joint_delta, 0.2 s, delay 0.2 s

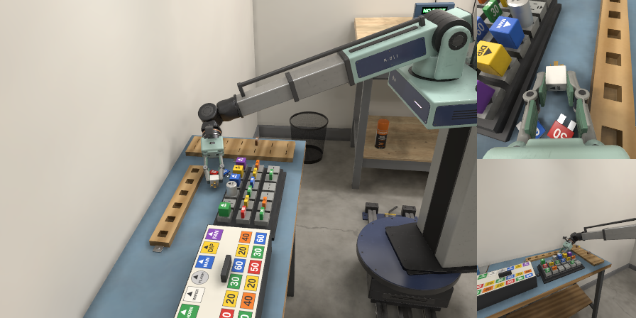R joints -1 73 161 161 60 -82 74, 795 214 850, -2 86 -51, 100 4 2, 27. Torso joints 701. Base. Camera 709 1254 1588, 0 -84 -54, -100 3 -6

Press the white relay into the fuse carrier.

R470562482482439524269473
